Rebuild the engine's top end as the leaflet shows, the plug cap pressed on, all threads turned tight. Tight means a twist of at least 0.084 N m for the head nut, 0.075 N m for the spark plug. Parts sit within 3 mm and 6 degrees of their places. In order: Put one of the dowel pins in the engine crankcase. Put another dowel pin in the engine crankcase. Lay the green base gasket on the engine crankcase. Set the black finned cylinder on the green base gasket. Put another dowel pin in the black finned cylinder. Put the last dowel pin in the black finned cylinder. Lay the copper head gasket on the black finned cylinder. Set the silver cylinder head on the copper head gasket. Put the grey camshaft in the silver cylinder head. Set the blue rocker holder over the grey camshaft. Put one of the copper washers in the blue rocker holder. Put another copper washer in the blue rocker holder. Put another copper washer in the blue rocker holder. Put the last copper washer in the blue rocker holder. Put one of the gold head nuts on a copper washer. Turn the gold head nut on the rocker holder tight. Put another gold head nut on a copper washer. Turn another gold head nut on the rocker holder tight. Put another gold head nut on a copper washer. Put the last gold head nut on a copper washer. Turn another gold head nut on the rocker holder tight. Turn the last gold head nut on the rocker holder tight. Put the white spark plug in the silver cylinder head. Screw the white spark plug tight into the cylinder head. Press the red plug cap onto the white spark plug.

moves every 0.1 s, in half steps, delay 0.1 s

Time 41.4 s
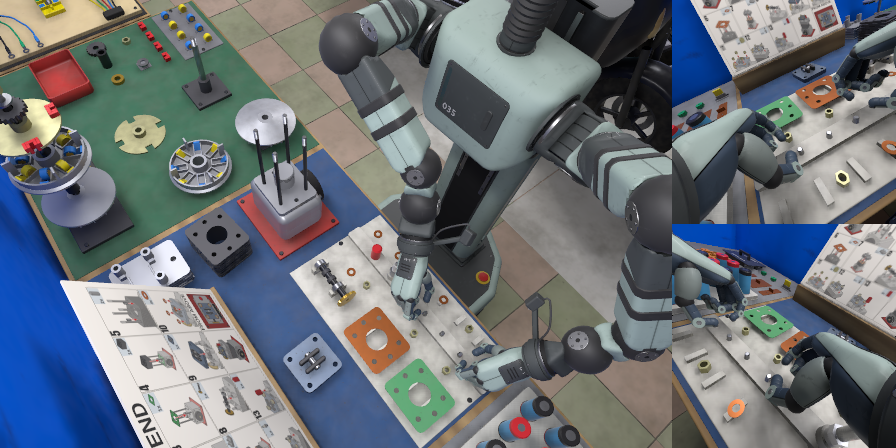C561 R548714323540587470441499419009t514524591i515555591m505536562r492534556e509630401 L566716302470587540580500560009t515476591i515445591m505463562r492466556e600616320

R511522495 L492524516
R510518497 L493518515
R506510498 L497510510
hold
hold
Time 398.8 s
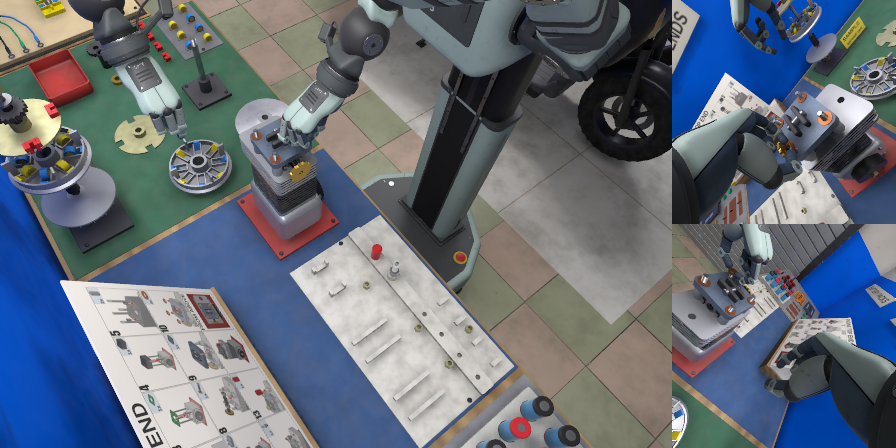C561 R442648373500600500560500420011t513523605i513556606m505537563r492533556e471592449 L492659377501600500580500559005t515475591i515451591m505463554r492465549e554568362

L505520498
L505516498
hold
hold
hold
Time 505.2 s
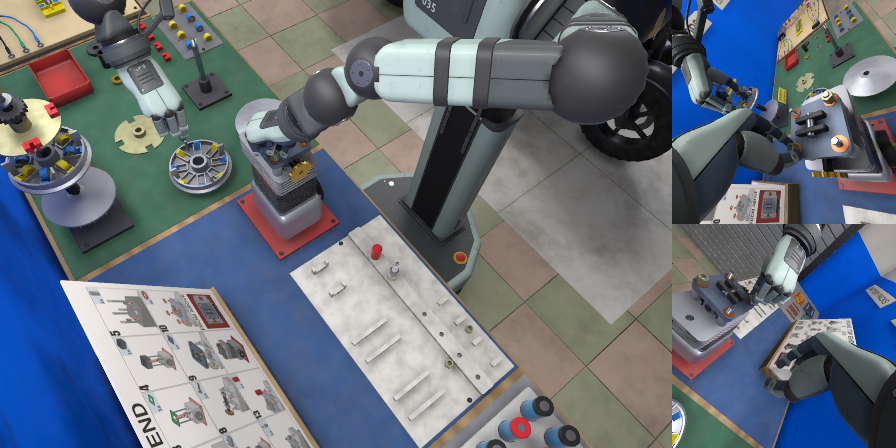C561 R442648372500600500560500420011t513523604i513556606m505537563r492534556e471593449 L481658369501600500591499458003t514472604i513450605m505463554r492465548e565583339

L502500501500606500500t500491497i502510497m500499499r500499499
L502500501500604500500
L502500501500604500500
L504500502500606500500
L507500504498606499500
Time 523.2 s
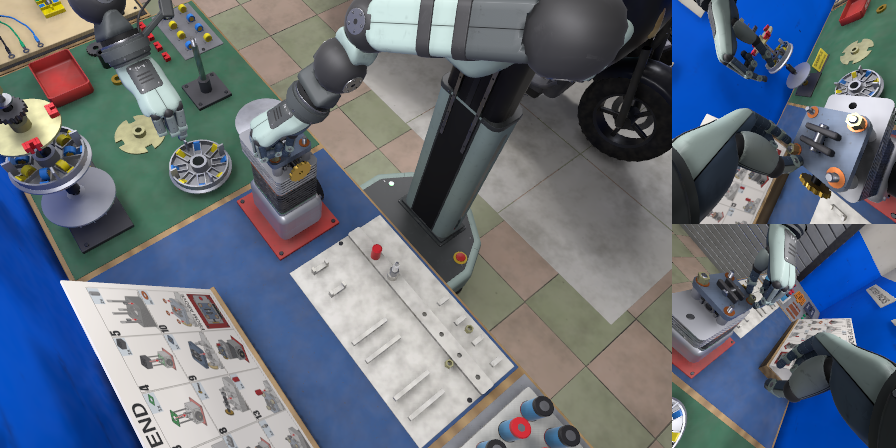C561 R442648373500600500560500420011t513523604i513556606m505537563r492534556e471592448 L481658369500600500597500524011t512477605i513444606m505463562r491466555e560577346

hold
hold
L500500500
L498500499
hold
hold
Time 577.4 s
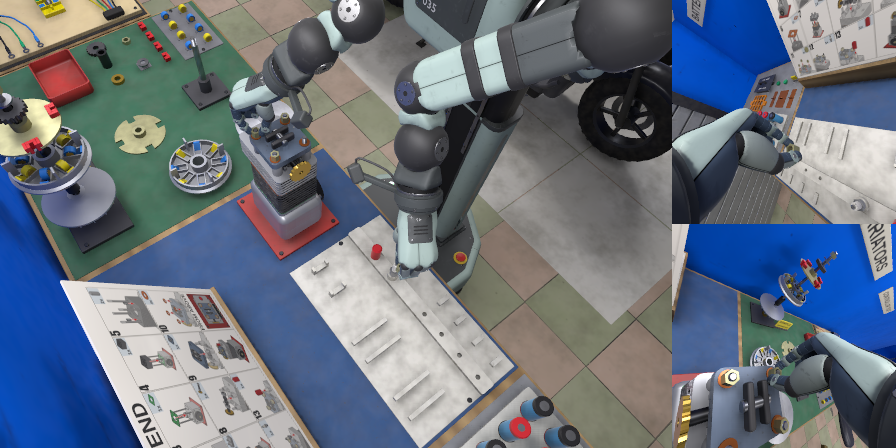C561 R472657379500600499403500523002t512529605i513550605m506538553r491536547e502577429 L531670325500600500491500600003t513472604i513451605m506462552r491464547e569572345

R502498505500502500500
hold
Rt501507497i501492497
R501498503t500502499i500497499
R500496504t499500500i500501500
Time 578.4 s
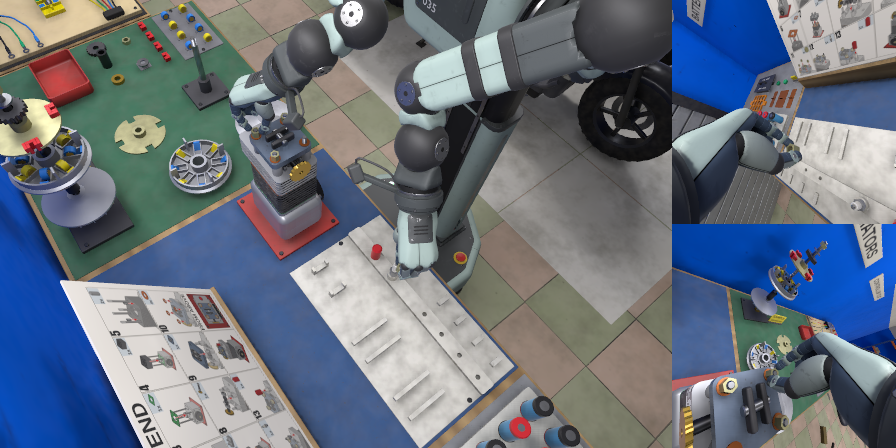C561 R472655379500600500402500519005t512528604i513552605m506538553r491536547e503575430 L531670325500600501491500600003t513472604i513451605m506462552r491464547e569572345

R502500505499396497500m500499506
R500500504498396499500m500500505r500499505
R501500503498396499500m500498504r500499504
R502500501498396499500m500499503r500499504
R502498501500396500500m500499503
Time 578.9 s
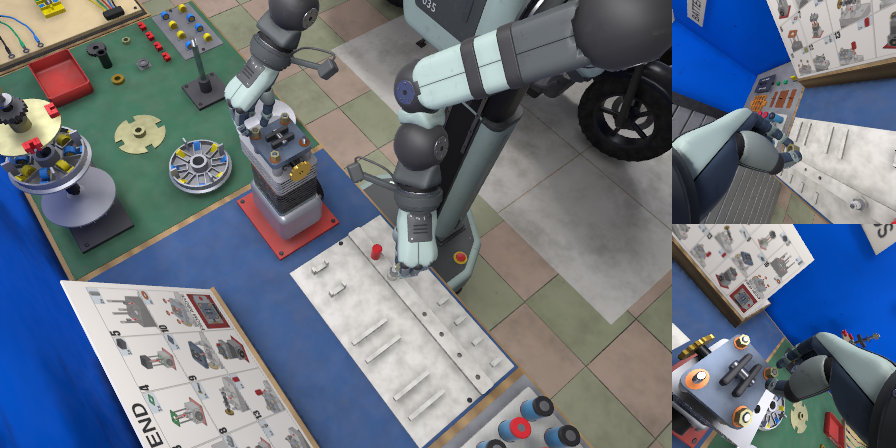C561 R472655380500600500428500431010t512523604i513555605m506537558r491534553e488567453 L531669325500600500491500600003t513472604i513451605m506462552r491464547e569573345

R501498503500396500500m499501503
R501498503498394499500
R502498501498394499500
R502500501498394499500
R502500501498396499500
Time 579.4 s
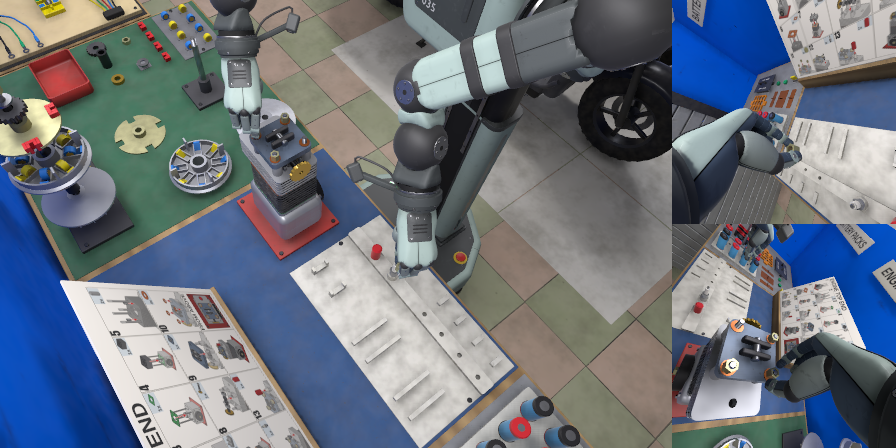C561 R472655380500600500516500401010t512523604i513555605m505536562r491534555e474575467 L531669325500600500491500600003t513472604i513451605m506462552r491464547e569573345

R503498499500396500500
R504498502499396502500
R504500502498396499500
R506500505501394498500
R504498505500396500500i500501500
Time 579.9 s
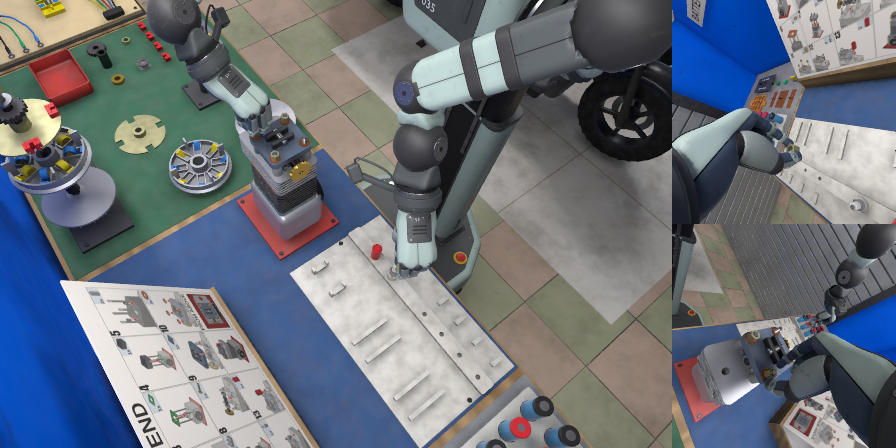C561 R471655379500600499591499458010t512523604i513555605m505537562r491534555e474583451 L531670325500600500491500600003t513472604i513451605m506462552r491464547e569572345

R504498505500396500500
R503500504500396500500e540556419
R503500504500396500500
R503498504500404500500
R502506505502440501500
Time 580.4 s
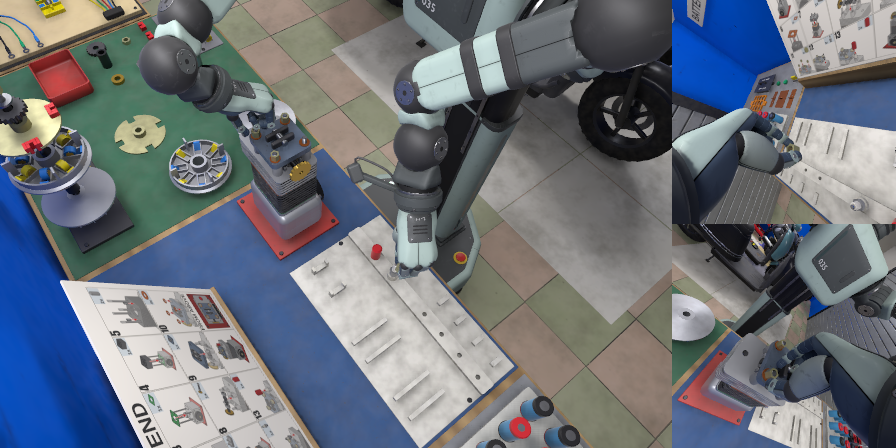C561 R472655379501600499586500552011t512523604i513556605m505537562r491534555e483596430 L531670325500600500491500600003t513472604i513451605m506462552r491464547e569572345

R503512508500478500500
hold
R499502506
hold
hold
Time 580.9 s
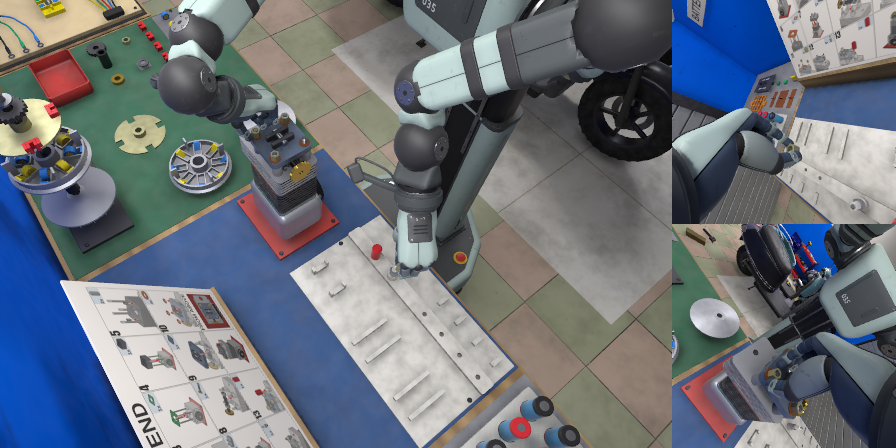C561 R471657380501600499568500573011t512523604i513556605m505537562r491534555e486600426 L531669325500600500491500600003t513472604i513451605m506462552r491464547e569572345

hold
hold
R502498505
Re507496495
hold
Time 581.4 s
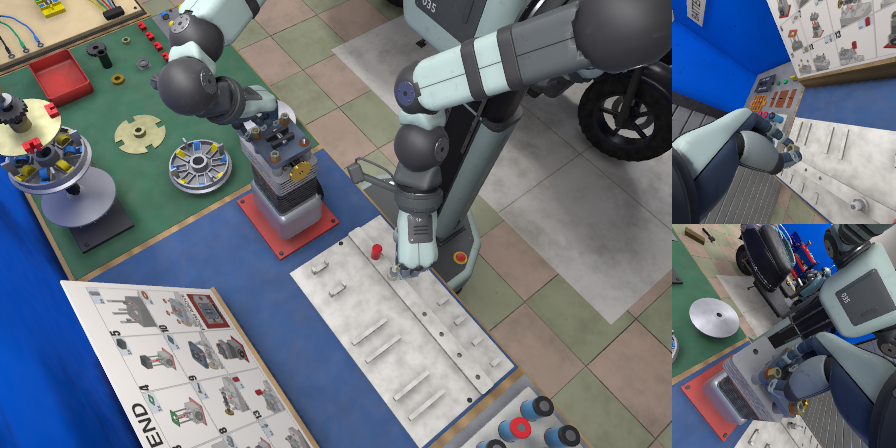C561 R472657379501600500569500573011t512523604i513556605m505537562r491534555e486600426 L531670325500600500491500600003t513472604i513451605m506462552r491464547e569572345

Rt501503500i500497500
Rt501505500i500496500e505502496
Ri500496500
Rt500504500i500495500
Rt500501500i500499500
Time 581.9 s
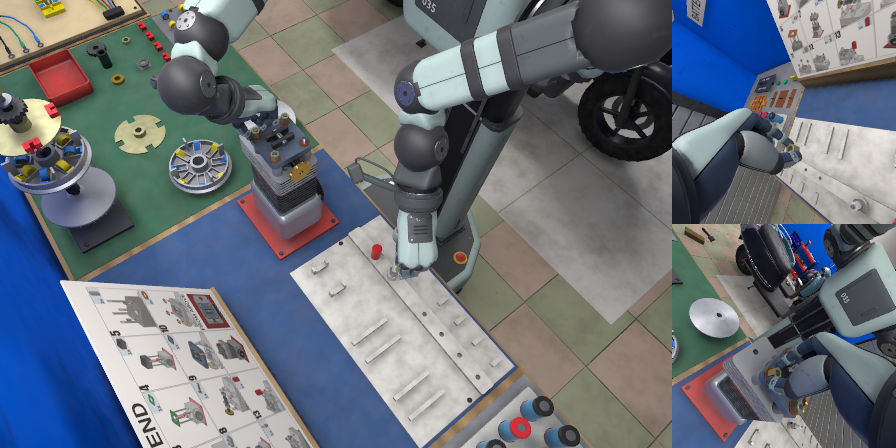C561 R472657379501600499569500573005t513527604i513552605m505537562r491534555e488598426 L531670325500600500491500600003t513472604i513451605m506462552r491464547e569572345

Rt500504499i500496499m500500499
Rt501509497i501492497m500500497r500500498
Rt501510496i502491496
Rm500500497r500500497
Rt501511497i502490497m500500497
Rr500500498
Rm500500497r500500498
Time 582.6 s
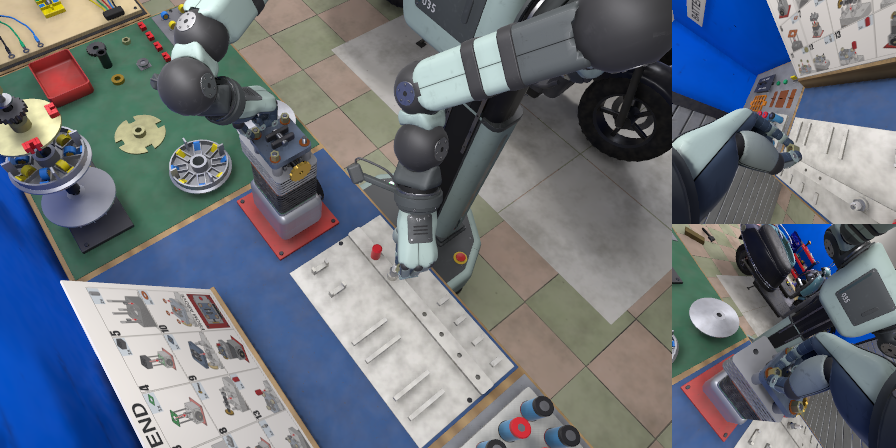C561 R472657379501600500569500573002t513529604i514550604m505537558r491534552e488598426 L531670325500600500491500600003t513472604i513451605m506462552r491464547e569572345

R502498505499506502500
R502498505499518502500m500500498r500500498
R502498505500542500500m500500498r500501498
R500500504500574500500
R500500504500594500500
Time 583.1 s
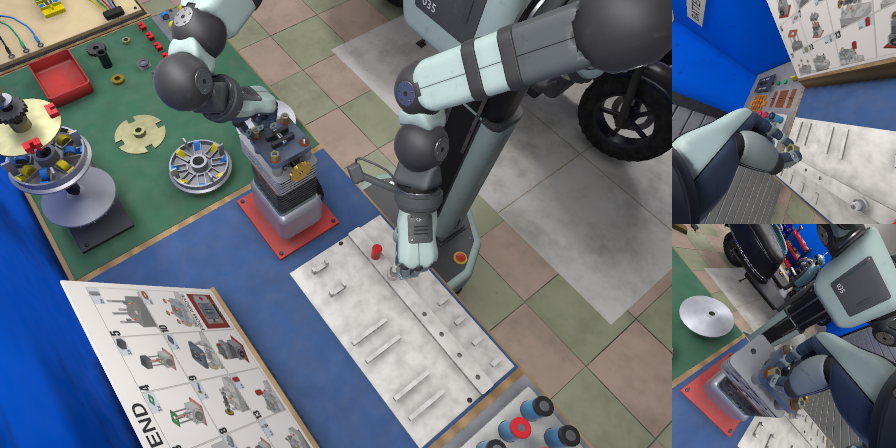C561 R472657379500600499579500561002t513528604i514549605m505537555r491534549e486596428 L531670325500600500491500600003t513472604i513451605m506462552r491464547e569572345

R502498505500600500500m500501498r500501498
R502498505500602500500
R503500504500602500500 Lt501488496
R503500504500600500500t504511497r500501499
R503498504500600500500e464488587
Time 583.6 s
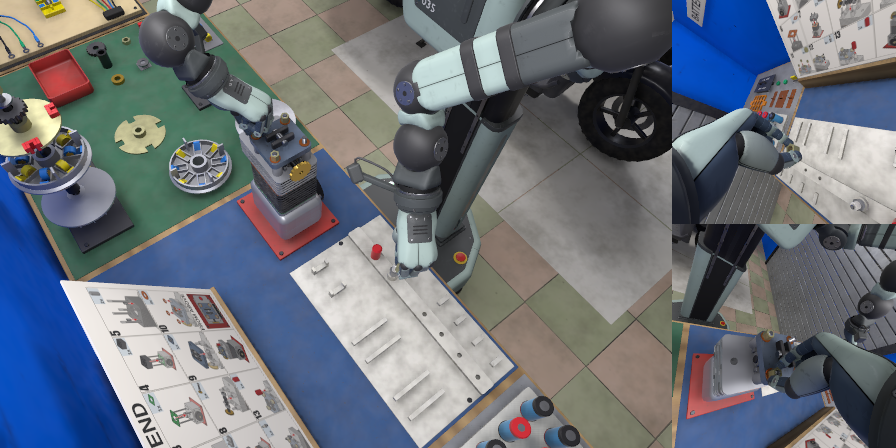C561 R472657379500600500596500474002t511529604i514549605m505538553r491535547e475587447 L531670325500600500491500600003t513472604i513451605m506462552r491464547e569572345

R503498504500602500500
R503500504500602500500
R501500503500602500500t506511497i500492497
R502500501502600501500
R504500502502602501500
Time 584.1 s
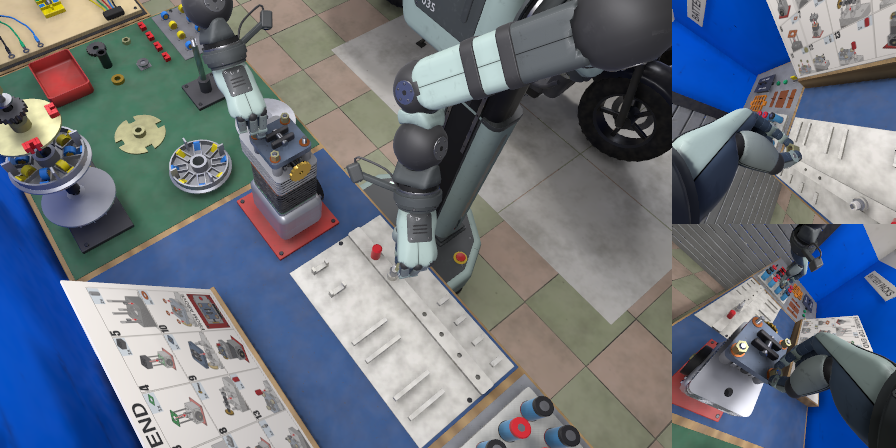C561 R471657380501600500535500406002t511530604i514550605m505538552r491536546e469583468 L531670325500600500491500600003t513472604i513451605m506462552r491464547e569572345

R504500502502602501500
R504500502501602503500e534472452
R502500501501602503500t503508497
R502500501502602501500
R502500501502602501500t501508497i502488496
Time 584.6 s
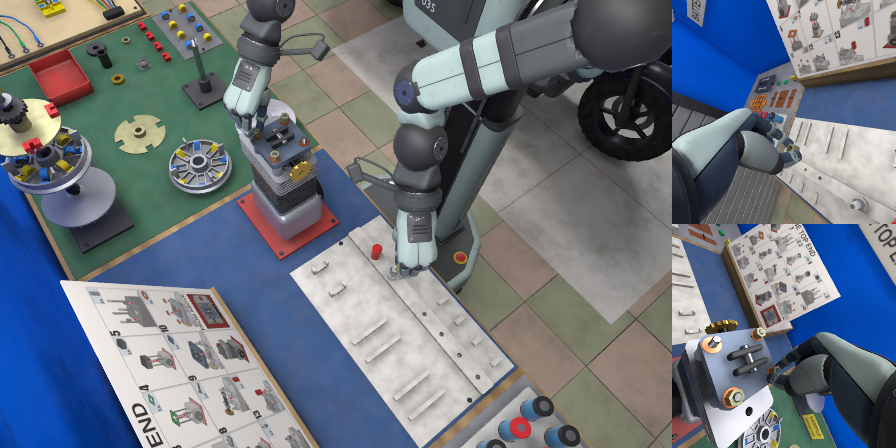C561 R471657380500600500445500417002t514530604i513551605m505538552r491536546e476575460 L531670325500600500491500600003t513472604i513451605m506462552r491464547e569573345

R502500501499602502500
R501500503499602502500e583504401
R501498503502602501500e591512403
R501498503502604501500
R503498504499580502500
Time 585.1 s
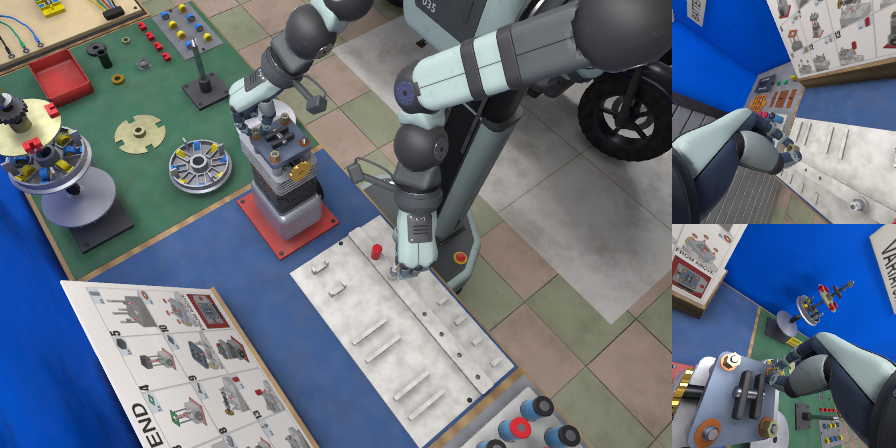C561 R472657380500600500400500496002t514529604i513550605m505538552r491536546e497573435 L531670325500600500491500600003t513472604i513451605m506462552r491464547e569572345

R503498504497538501500
hold
R502498505500500500500
hold
hold
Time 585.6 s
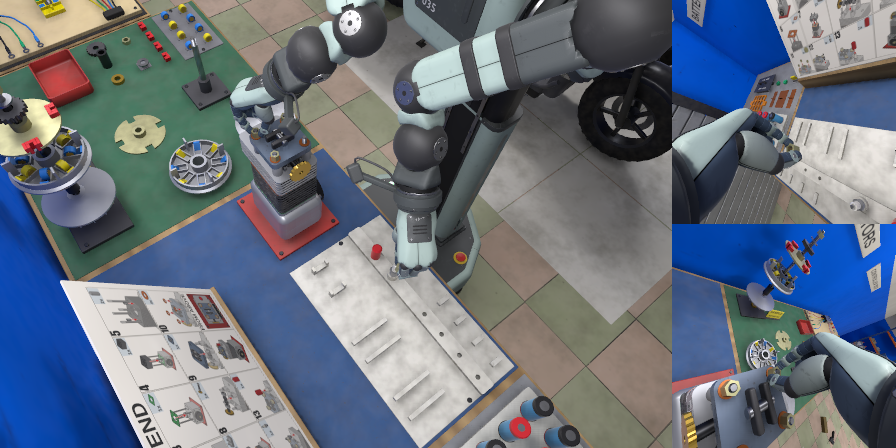C561 R472657380500600499405500532002t514529604i513550605m505538552r491536546e503578427 L531670325500600500491500600003t513472604i513451605m506462552r491464547e569572345

R501498503t501505498i501495498
R501494503t501500500i500499500
R501490503t501499500i500501500
R501486503500492500500
R501490503500456500500t501499500i500501500e491466534
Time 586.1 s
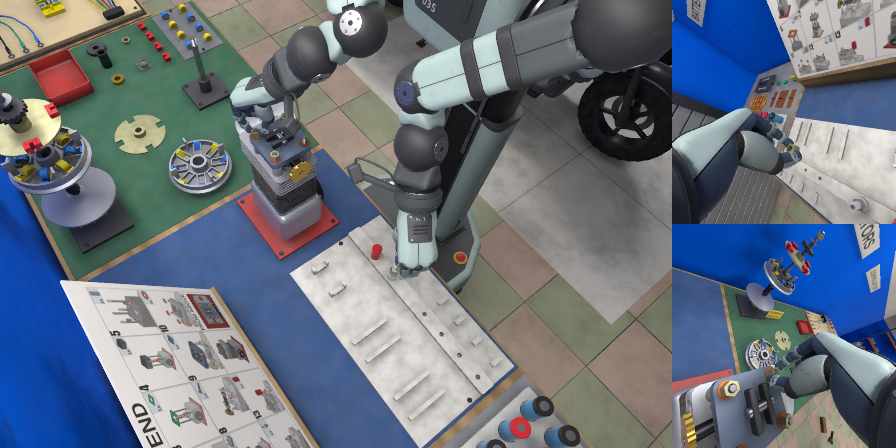C561 R472656380500600499405500532004t513528604i513551605m505538552r491536546e504578427 L531670325500600500491500600003t513472604i513451605m506462552r491464547e569572345

R500496504500418500500i500501500e470448566
R501498507499400497500t500496500i500503500
R501500507499396497500
R499500506498396499500m500500502r500499502
R501500503498396499500t499498500i499501500m500499506r500498505
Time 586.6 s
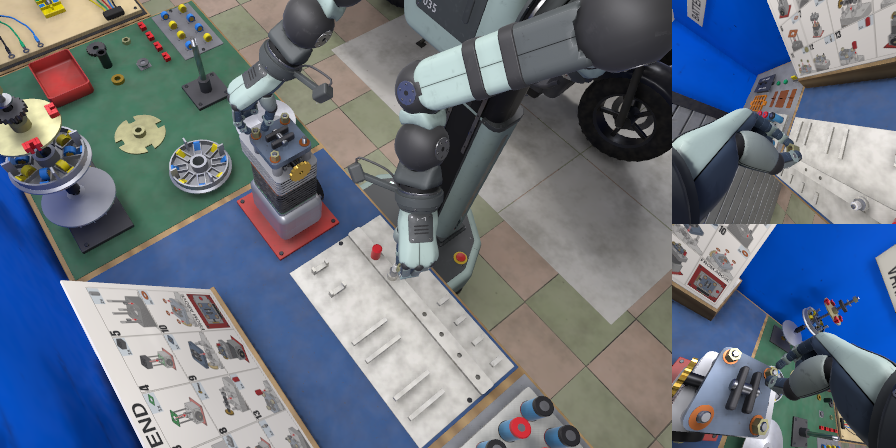C561 R472655380500600500407500463008t514525604i513554605m505538552r491536546e495568444 L531669325500600500491500600003t513472604i513451605m506462552r491464547e569572345

R502500501498396499500m500498506r500498506
R502498501498396499500m500500503r500498505
R502498501500396500500m500500502r500500504
R501498503500396500500m500500502r500500503
R502500501498394499500m500500502
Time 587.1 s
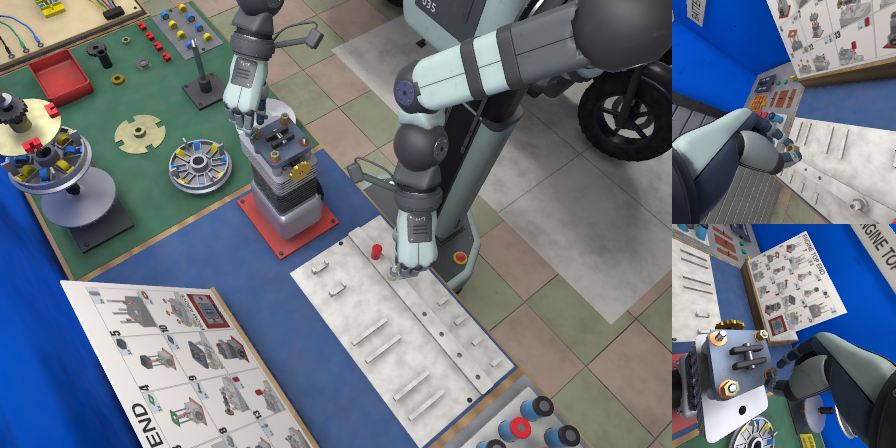C561 R472655380500600500477500403010t513524604i513555605m505537558r491534553e478571465 L531670325500600500491500600003t513472604i513451605m506462552r491464547e569573345

R502500501498394499500m500500502
R502498501498396499500m500500502
R502498501498396499500
R504500502500394500500m500500502
R504500502500394500500
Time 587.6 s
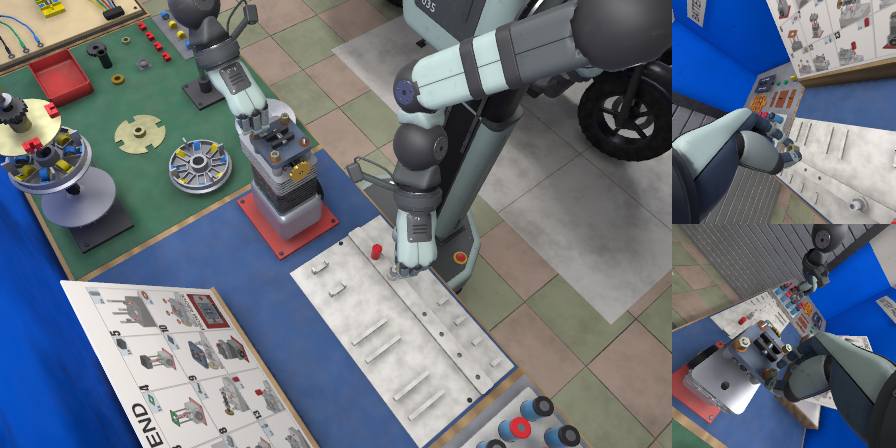C561 R471655380500600499568499426010t513524604i513555605m505536561r491534555e473580460 L531669325500600500491500600003t513472604i513451605m506462552r491464547e569572345

R507500504500396500500
R506498505500396500500i500501500
R504498505500396500500i500501500e534554412 Lt500489496
R503498504500396500500
R503498504500396500500
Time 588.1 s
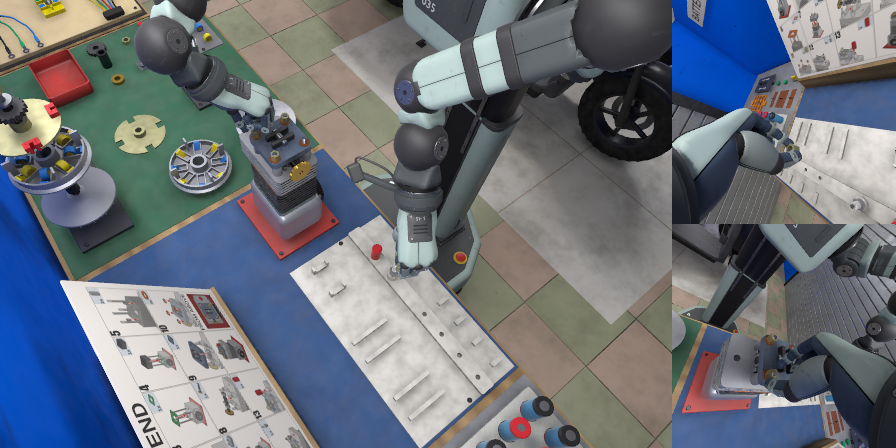C561 R471655380500600499599500515010t513524604i513555605m505536562r491534555e479591438 L531669325500600500491500600003t513472604i513451605m506462552r491464547e569572345

R503500504500404500500
R502506505500440500500
R503512506
R501510507
hold
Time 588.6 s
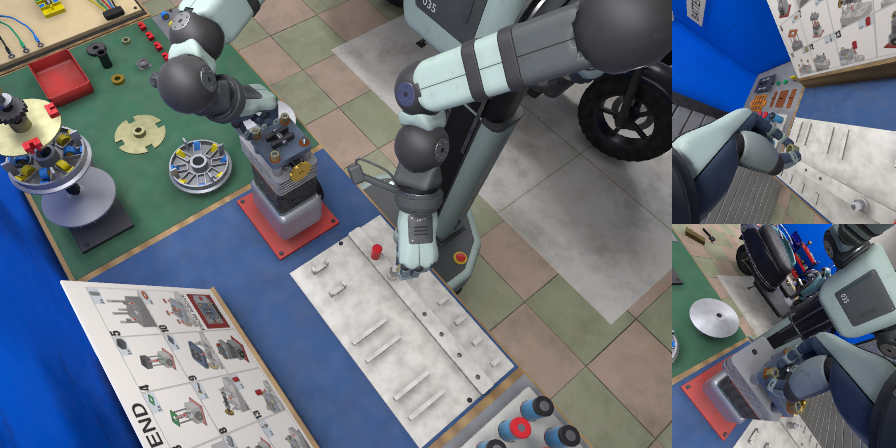C561 R472656379500600499569500573010t513524604i513556605m505536562r491534555e486599426 L531670325500600500491500600003t513472604i513451605m506462552r491464547e569572345

R502500505500500500500
hold
R503498504t500501500i500498500
Rt499504500i500495500
hold
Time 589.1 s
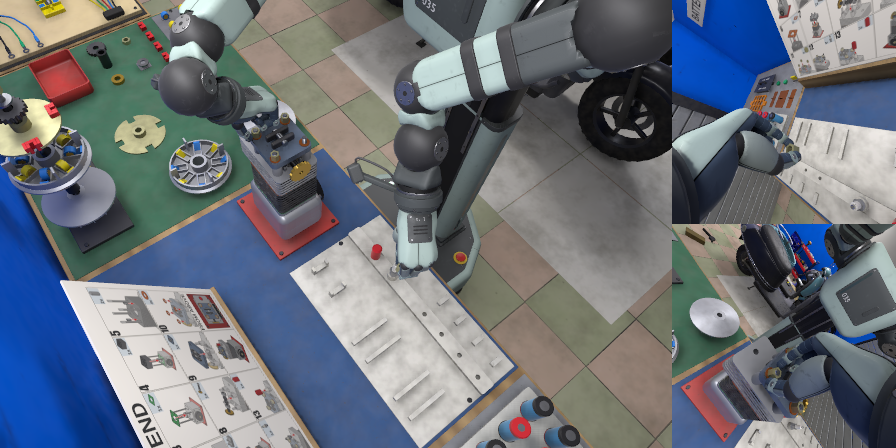C561 R472657379500600500569500573010t513524604i513555605m505536562r491534555e486600426 L531670325500600500491500600003t513472604i513451605m506462552r491464547e569572345

Rt500504500i501495500
Rt500504500i501495500
Rt500499500
Rt501510497i501489496m500500499r500500499
Rt503521491i504479490m500500498r500500497
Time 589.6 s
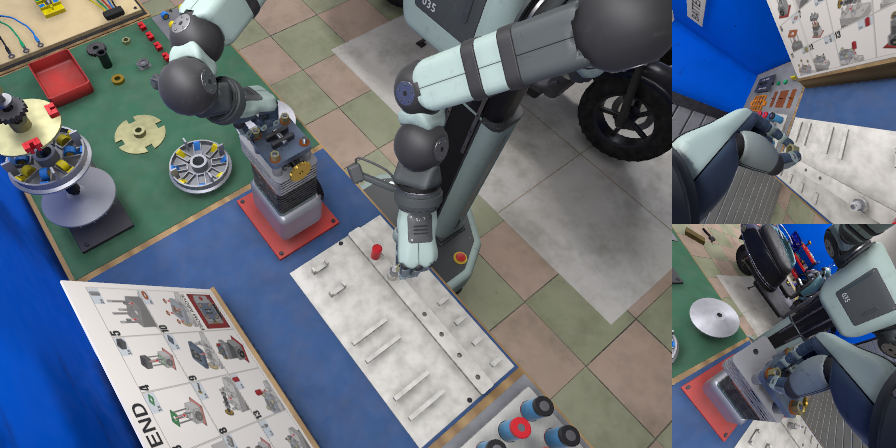C561 R472657379500600500569500573004t512527605i513550606m505536562r491534555e486600426 L531670325500600500491500600003t513472604i513451605m506462552r491464547e569572345

Rt504530486i506473484m500500497
hold
R500498504i506473485m500500497r500500498
Rr500500498
R500498504500502500500m500500497r500500498
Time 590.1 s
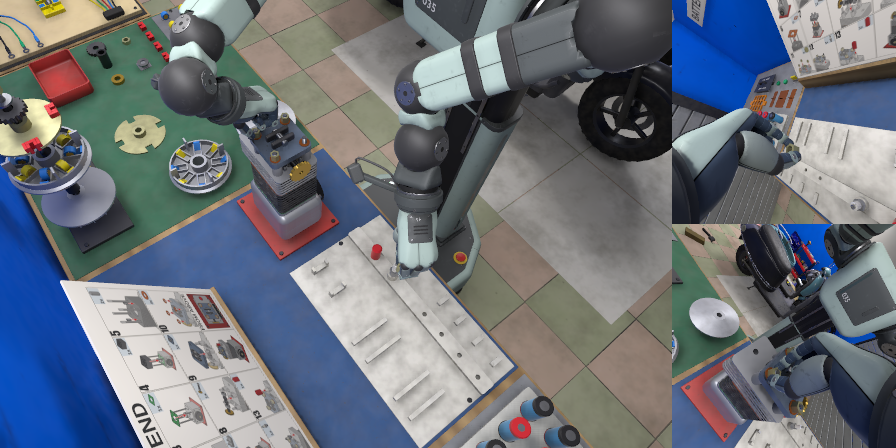C561 R472657379501600500569500573001t513529604i513548605m505536558r491534552e486600426 L531670325500600500491500600003t513472604i513451605m506462552r491464547e569572345

R500498504500512500500
R500498504500528500500m500500497r500501498
R502498505499560502500
R502498505499590502500
R502498505500604500500m500501498r500501498 Lt502488496i502510496
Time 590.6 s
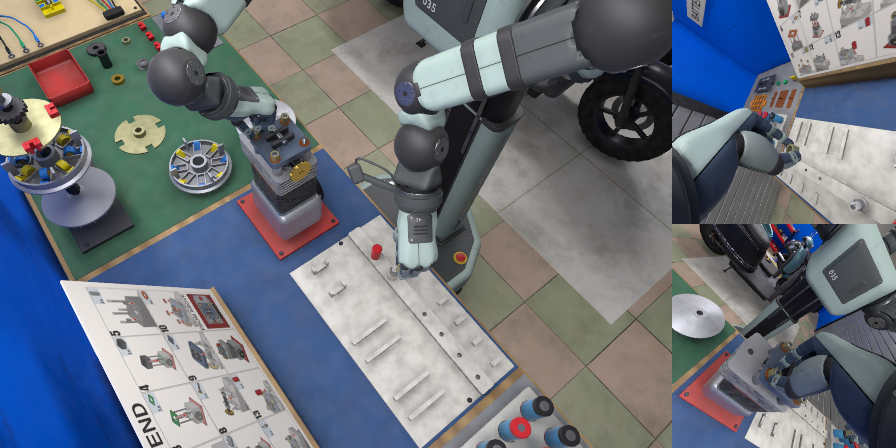C561 R472657379500600500589500546001t511529604i513548605m505537555r491535549e484597429 L531670325500600500491500600003t513472604i513451605m506462552r491464547e569572345

R500498504500606500500
R501498503500606500500
R501498503500606500500
R501498503500606500500t509528486e473470587
R501498503500606500500
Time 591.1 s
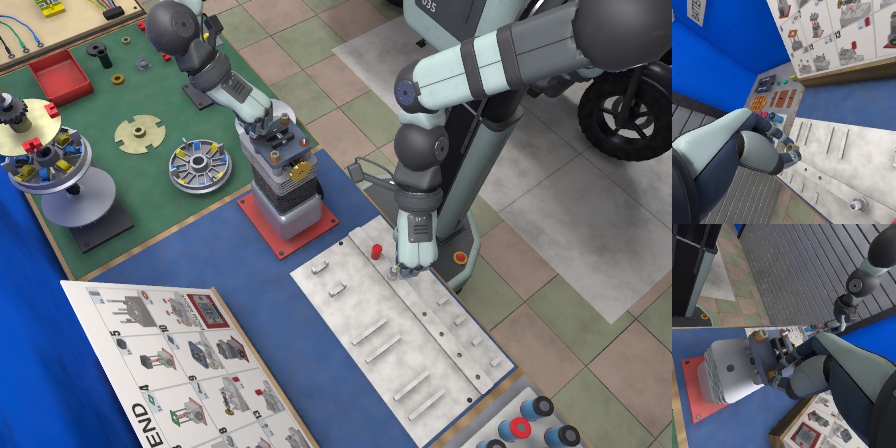C561 R472657380500600500587500451001t509529604i513548605m505538553r491536547e474585450 L531670325500600500491500600003t513471604i514451605m506462552r491464547e569572345

R501498503499606502500
R501500503499604502500
R500498504500588500500
R500498504500566500500
R500498504500536500500
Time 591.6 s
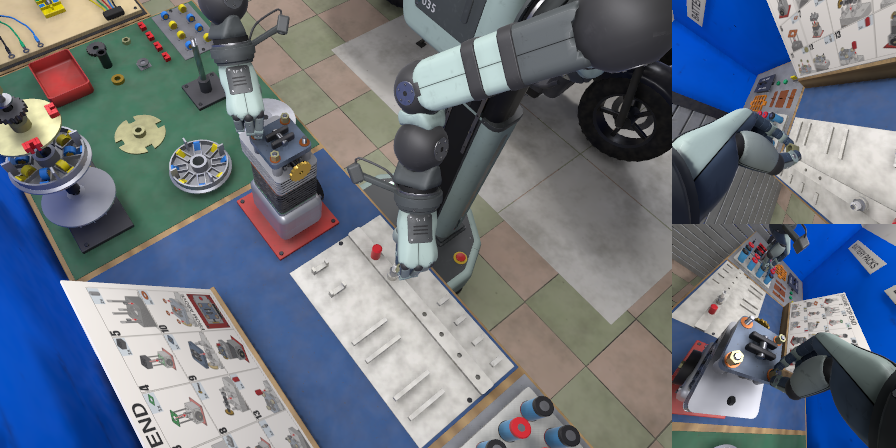C561 R472657379501600499517499401000t509530603i514548605m505538553r491536547e472578467 L531670325500600500491500600002t513471604i514451605m506462552r491464547e569572345

Rt511528486r500501500
R500498504502502501500
hold
R502498505
R502498505500500500500
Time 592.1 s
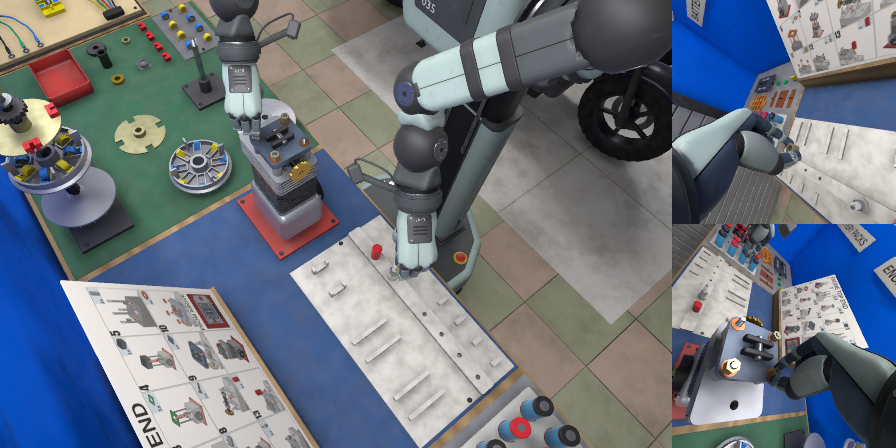C561 R472657379500600500506500400001t510530604i514548605m505538553r491537547e473576467 L531670325500600500491500600002t513471604i514451605m506462552r491464547e569572345

R500498504500508500500
R499500506500516500500
hold
hold
R500498504502500501500t511528486
